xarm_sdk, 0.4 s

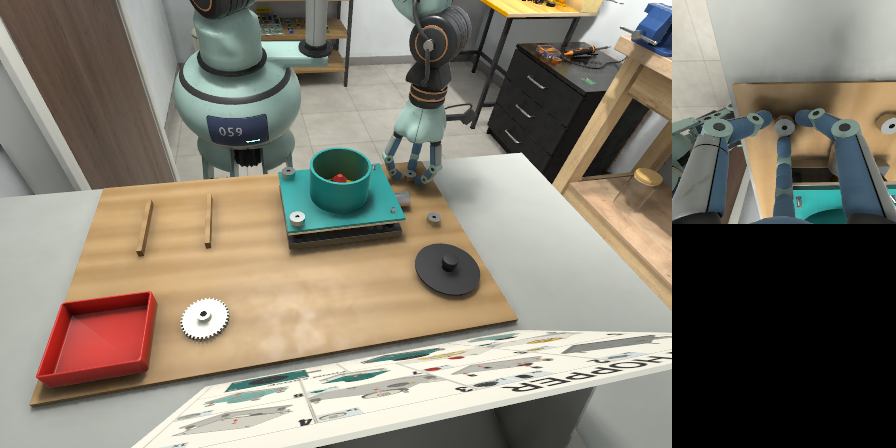R 353 348 26, 0 1 -100, 89 -46 0, 32, tips 0 -24 146, 21 12 147, -20 12 147. Base. Camera 915 94 470, -69 14 -71, 15 99 5
arm.set_servo_cartesian([353.0, 347.5, 25.8, 180.0, -0.4, 62.5])
arm.set_gripper_position(189)
arm.move_thumb(0.0, -24.2, 146.4)
arm.move_index(20.8, 11.7, 146.9)
arm.move_middle(-20.1, 11.8, 146.8)
base.move(0.0, 0.0, 0.0)

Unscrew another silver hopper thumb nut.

arm.set_servo_cartesian([352.9, 347.5, 38.8, 180.0, -0.4, 62.5])
arm.set_gripper_position(164)
arm.move_thumb(0.0, -21.0, 146.3)
arm.move_index(16.9, 9.6, 146.8)
arm.move_middle(-17.6, 9.7, 146.7)
